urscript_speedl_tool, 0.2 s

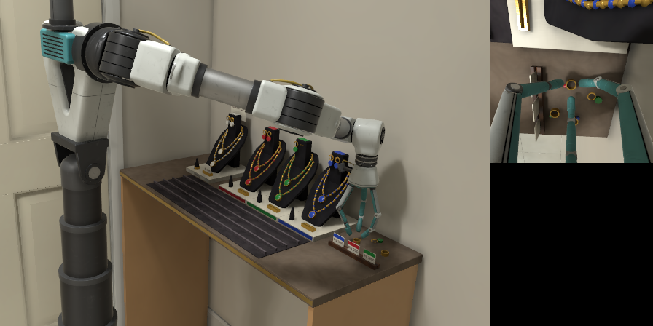R 353 689 1467, 0 100 0, 98 0 18, 31, tips 0 -22 199, 19 11 200, -19 11 200. Base. Camera 722, 1 32 95, 100 -4 0

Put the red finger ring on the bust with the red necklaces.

speedl(in_tool([-0.004, 0.003, 0.073, 0.00, 0.00, 0.00]), a=5)
rq_move(210)
set_thumb([0.000, 0.000, 0.000])
set_index([0.000, 0.000, 0.000])
set_middle([0.000, 0.000, 0.000])
set_base([0.000, 0.000, 0.00])
